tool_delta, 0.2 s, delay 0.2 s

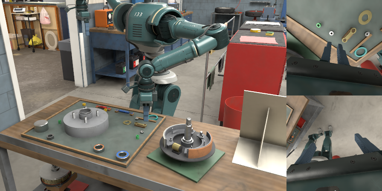R -358 256 1598, 0 100 0, -51 0 86, 110. L 11 506 972, 0 100 -1, 1 1 100, 18. Base. Camera 1444, 0 39 92, 100 0 0

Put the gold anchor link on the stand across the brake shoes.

R500500500 L523543520500500543500
